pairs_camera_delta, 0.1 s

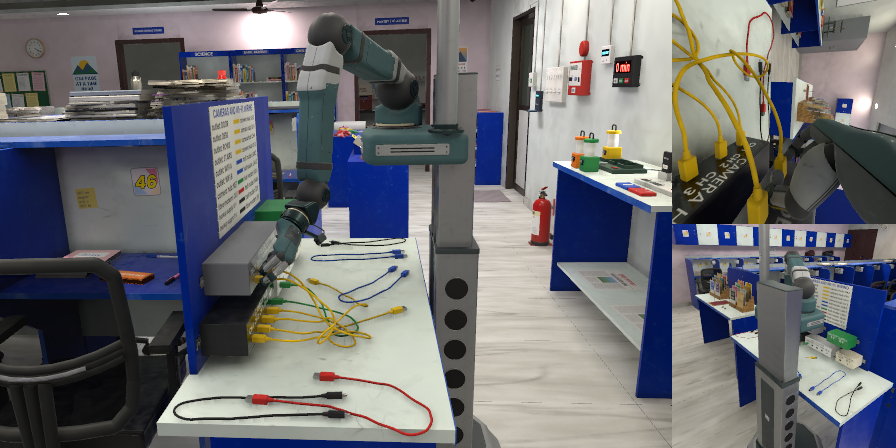R -165 118 1157, -70 72 5, 18 24 -95, 9, tips 22 30 106, 18 64 108, 6 45 63. Base. Camera 546, -3 -97 -24

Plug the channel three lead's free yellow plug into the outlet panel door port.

position x=+1 y=-1 z=+0 rotation rx=+0.0 ry=+0.0 rz=+0.0 grip=+1 thumb thumb_x=-3 thumb_y=-1 thumb_z=+0 index index_x=+0 index_y=+1 index_z=+0 middle middle_x=+0 middle_y=-1 middle_z=+4 | base forward=+0 left=+0 turn_left=+0.0
